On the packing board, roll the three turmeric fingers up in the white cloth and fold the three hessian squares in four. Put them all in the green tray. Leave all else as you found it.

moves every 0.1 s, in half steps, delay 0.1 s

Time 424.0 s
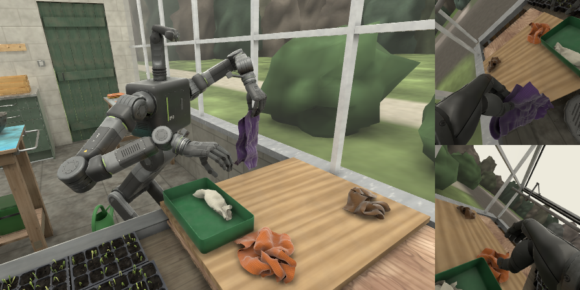C521 R502598445555582482577442473050t515514624i521579625m504579626r488580622l473581609e383596443 L539577546492599511444486582000t515462625i522448626m503450626r487453622l472451610e529523641

L482498532
L483500528
L483504528
L485504529
L485506529e485506529
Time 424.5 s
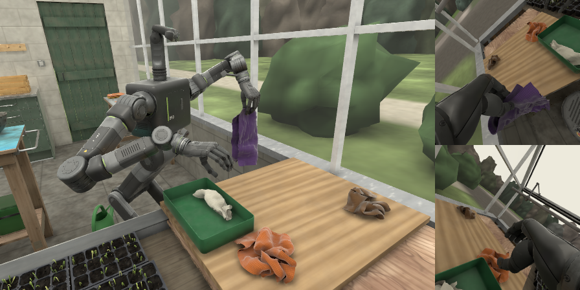C521 R502598445555582482577442473050t515514624i521579625m504579626r488580622l473581609e383596443 L534577555492599511444487582000t515462625i522448626m503450626r487453622l472451610e526525649

L483506530
L483506528
L488504521
L494502513
hold
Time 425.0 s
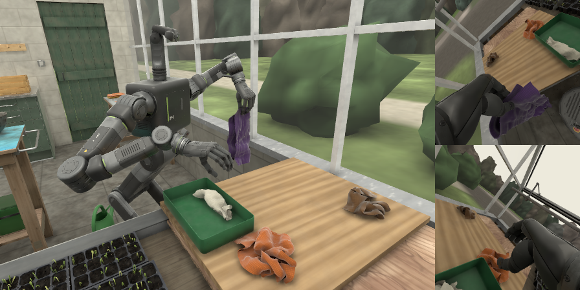C521 R502598445555582482577442473050t515514624i521579625m504579626r488580622l473581609e383596443 L530579561492599511444487582000t515462625i522448626m503450626r487453622l472451610e523528655

L500500502
L500500500
hold
hold
hold
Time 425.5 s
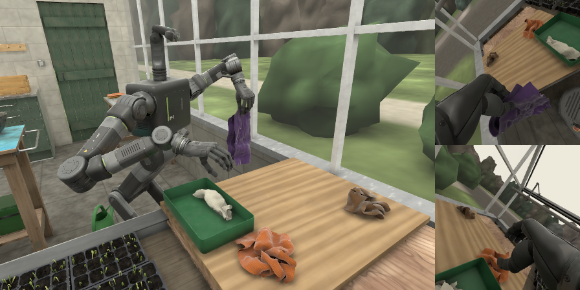C521 R502598445555582482577442473050t515514624i521579625m504579626r488580622l473581609e383596443 L529579562492599511444486582000t515462625i522448626m503450626r487453622l472451610e523528656

L502500500
L502500498
hold
hold
hold
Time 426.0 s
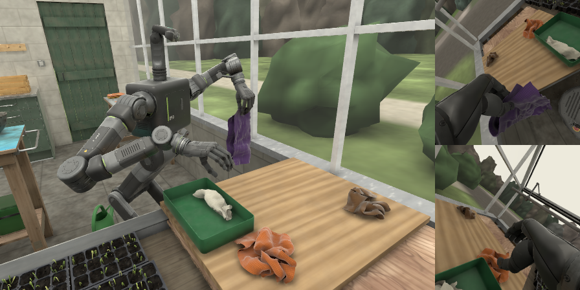C521 R502598445555582482577442473050t515514624i521579625m504579626r488580622l473581609e383596443 L530579561492599511444486582000t515462625i522448626m503450626r487453622l472451610e523528655

hold
hold
hold
hold
hold
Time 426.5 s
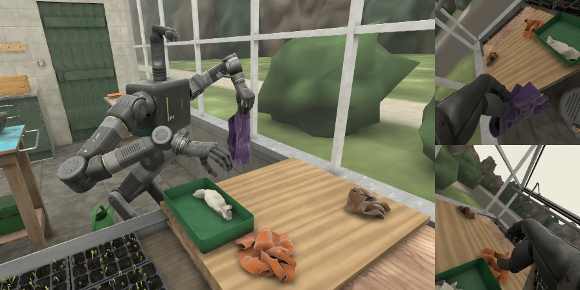C521 R502598445555582482577442473050t515514624i521579625m504579626r488580622l473581609e383596443 L530579562492599511444486582000t515462625i522448626m503450626r487453622l472451610e523528655

hold
hold
hold
hold
hold
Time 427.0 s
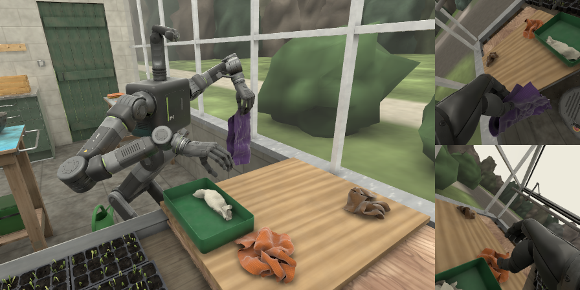C521 R502598445555582482577442473050t515514624i521579625m504579626r488580622l473581609e383596443 L530579562492599511444486582000t515462625i522448626m503450626r487453622l472451610e523528655

hold
hold
hold
hold
L502508502
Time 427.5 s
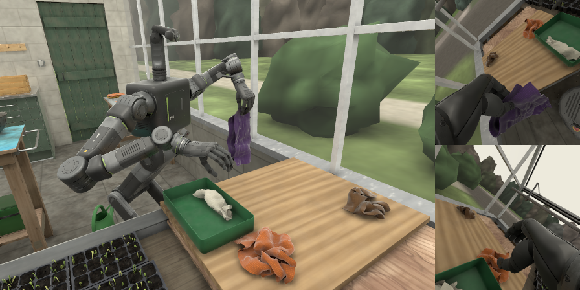C521 R502598445555582482577442473050t515514624i521579625m504579626r488580622l473581609e383596443 L530579562492599511444486582000t515462625i522448626m503450626r487453622l472451610e523528655

L502518502
L502526502
L502534502
L504538501
L504540501
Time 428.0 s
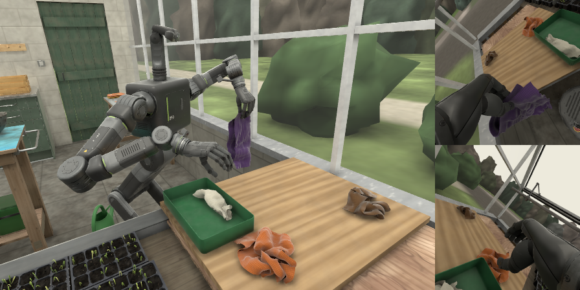C521 R502598445555582482577442473050t515514624i521579625m504579626r488580622l473581609e383596443 L530586562492599511444486582000t515462625i522448626m503450626r487453622l472451610e525531655

L502538502e504508501
L502538502
L506536497
L509534492
L515522481502500502500
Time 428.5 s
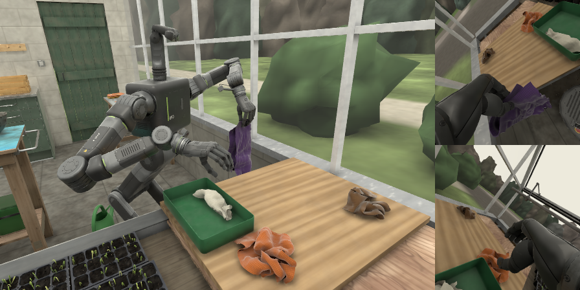C521 R502598445555582482577442473050t515514624i521579625m504579626r488580622l473581609e383596443 L531597561492599511444486582000t515462625i522448626m503450626r487453622l472451610e527534654

L519512470505500505500
L522504465507500505500
L522500465507500503500
L520500466505500503500
L520500466505500503500
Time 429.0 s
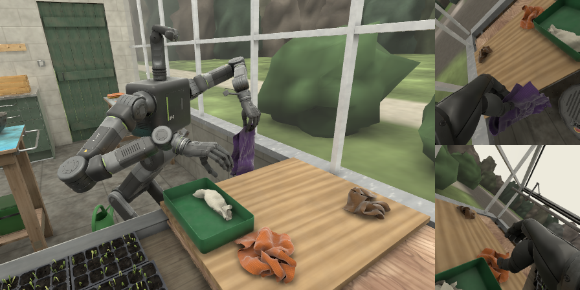C521 R502598445555582482577442473050t515514624i521579625m504579626r488580622l473581609e383596443 L536599553489598517445480581000t515462625i522448626m503450626r487453622l472451610e533531642

L522500467505500503500e514486455
L522500467505500503500
L522500467505500503500
L520502468505500503500
L520504468505500503500
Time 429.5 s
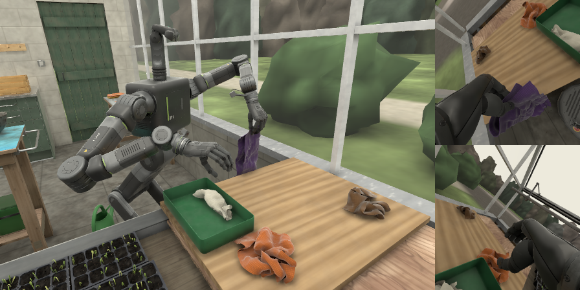C521 R502598445555582482577442473050t515514624i521579625m504579626r488580622l473581609e383596443 L542600544485597521446474580000t515462625i522448626m503450626r487453622l472451610e537529629

L520508468
L518510468502502502500
L519512470502502502500
L519512470502500502500
L521512470503500504500
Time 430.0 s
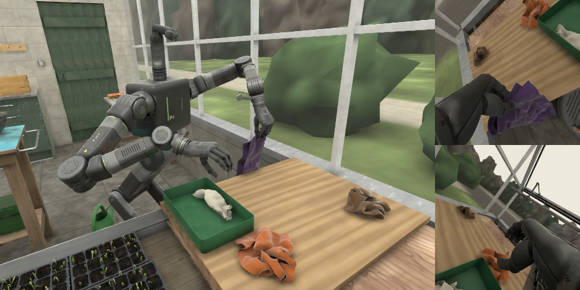C521 R502598445555582482577443473050t515514624i521579625m504579626r488580622l473581609e383596443 L547603535483595525447470579000t515462625i522448626m503450626r487453622l472451610e539531619

L519514470505502503500e505506454
L519514470
L519516472502500500500
L517518472
L515520475500500500500
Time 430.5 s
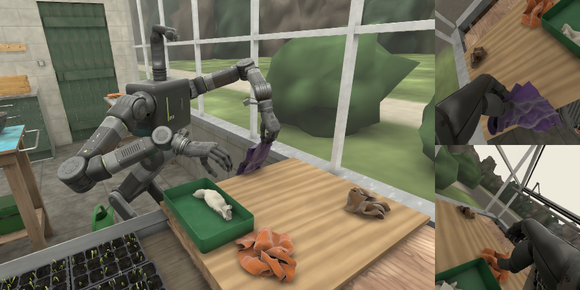C521 R502598445555582482577443473050t515514624i521579625m504579626r488580622l473581609e383596443 L553607526481594528448466579000t515462625i522448626m503450626r487453622l472451610e541534608

L515522475
L516522477
L516524477
L516524477
L514524477
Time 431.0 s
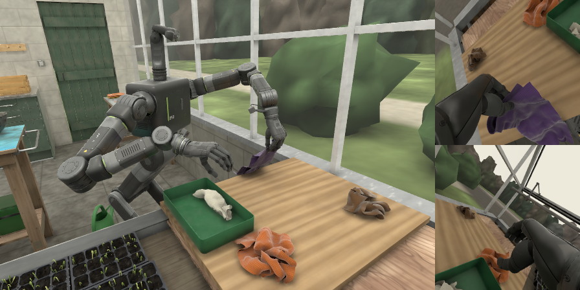C521 R502598445555582482577443473050t515514624i521579625m504579626r488580622l473581609e383596443 L557614519481594528448466579000t515462625i522448626m503450626r487453622l472451610e542540599

L514524477
L514522479
L511516484e497510476
L508508490
L503502495
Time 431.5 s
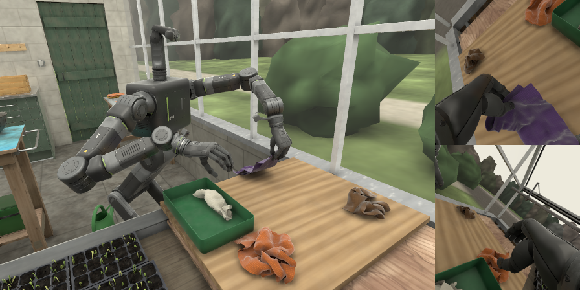C521 R502598445554582482577443473050t515514624i521579625m504579626r488580622l473581609e383596443 L561620513481594528448466579000t515462625i522448626m503450626r487453622l472451610e541544593

hold
hold
hold
hold
hold
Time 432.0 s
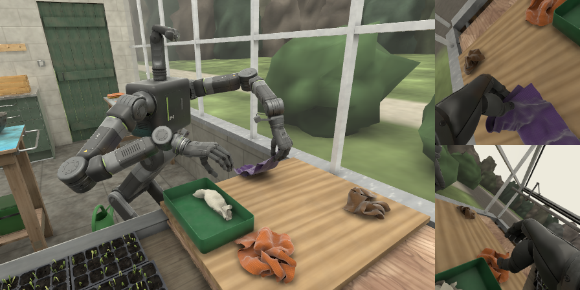C521 R502598445555582482577443473050t515514624i521579625m504579626r488580622l473581609e383596443 L561620512481594528448466579000t515462625i522448626m503450626r487453622l472451610e541544592

L499498504
hold
L499496504500500502500
hold
hold
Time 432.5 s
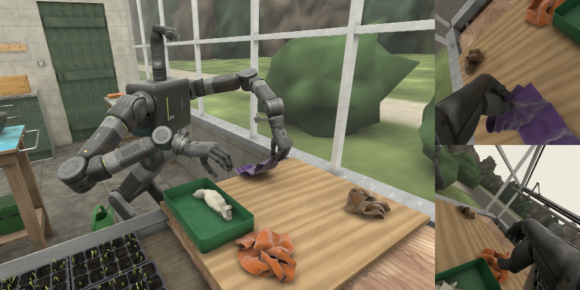C521 R502598445555582482577443473050t515514624i521579625m504579626r488580622l473581609e383596443 L561620513481594528448466578000t515462625i522448626m503450626r487453622l472451610e541544593

hold
L502504498
L506510491
L509514484502502500500
L512518479
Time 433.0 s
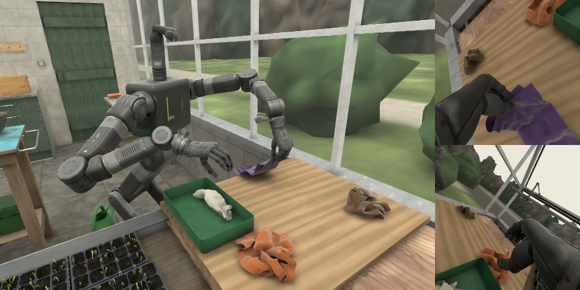C521 R502598445555582482577443473050t515514624i521579625m504579626r488580622l473581609e383596443 L562622511481594529449465578000t515462625i522448626m503450626r487453622l472451610e541547589

L514520479502502502500
L513518481
L506512491497502496500
L499506504490502492500
L490496520486502491500
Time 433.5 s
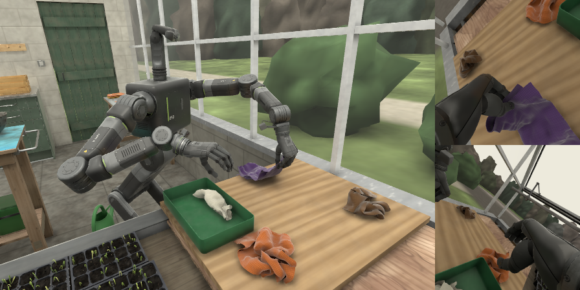C521 R502598445554582482577443473050t515514624i521579625m504579626r488580622l473581609e383596443 L565627506482594529450466579000t515462625i522448626m503450626r487453622l472451610e541551586

L484488532484500491500e512472553
L482484534484500491500
L480484534484502491500
L480484534482502491500
L478486535482500491500
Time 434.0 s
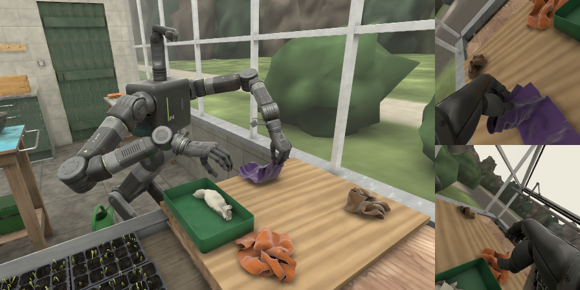C521 R502598445555582482577442473050t515514624i521579625m504579626r488580622l473581609e383596443 L561624514491599515449483584000t515462625i522448626m503450626r487453622l472451610e543544602

L480488534484500489500
L480492534484502489500
L480498534482502489500
L481502536482500489500
L481506536482500489500
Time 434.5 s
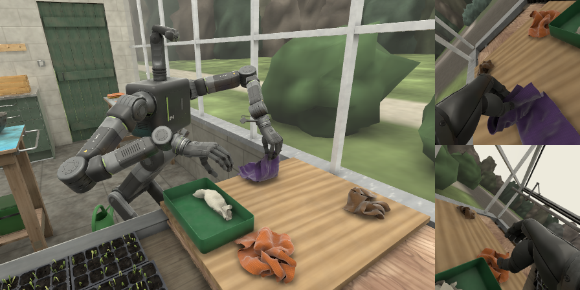C521 R502598445555582482577442473050t515514624i521579625m504579626r488580622l473581609e383596443 L556622522502600498448503586000t515462625i522448626m503450626r487453622l472451610e543545619

L480508534480502490500
L480508534480502490500e490542565
L480510534480502490500e486546564
L480510534480502490500e482550563
L480510534482500489500
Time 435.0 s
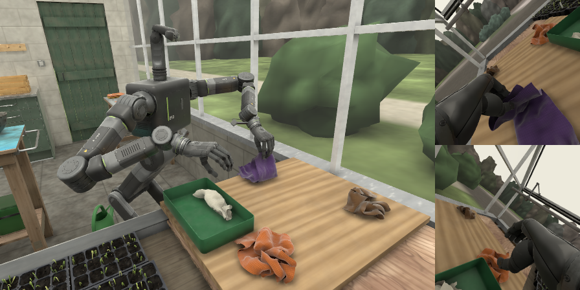C521 R502598445555582482577442473050t515514624i521579625m504579626r488580622l473581609e383596443 L550625530512597480451524584000t515462625i522448626m503450626r487453622l472451610e539557636

L482510532481500487500
L484514532479502488500
L483518530479502488500
L483520530479502488500
L483522528480502490500
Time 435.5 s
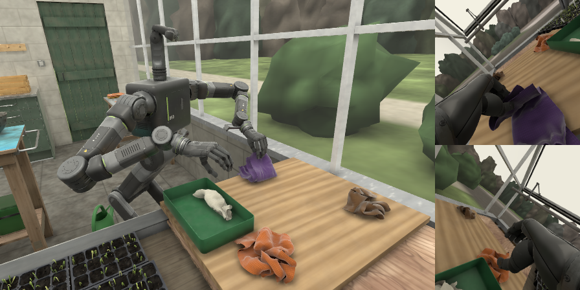C521 R502598445555582482577442473050t515514624i521579625m504579626r488580622l473581609e383596443 L546628538522590462455544578000t515462625i522448626m503450626r487453622l472451610e530572651

L485522527480500490500
L485522527479500488500
L487522525481502487500
L490518520486502491500
L492512514491502494500
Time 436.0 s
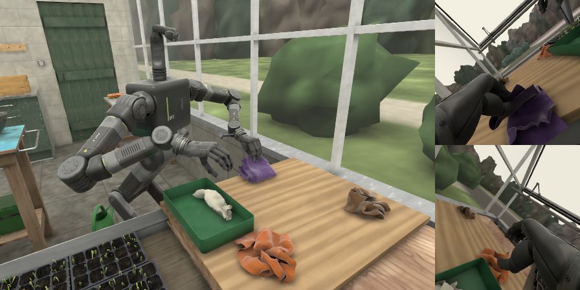C521 R502598445555582482577442473050t515514624i521579625m504579626r488580622l473581609e383596443 L542634545530579447461561569000t515462625i522448626m503450626r487453622l472451610e520583661

hold
L500502500
hold
L500500500
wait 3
L502500498
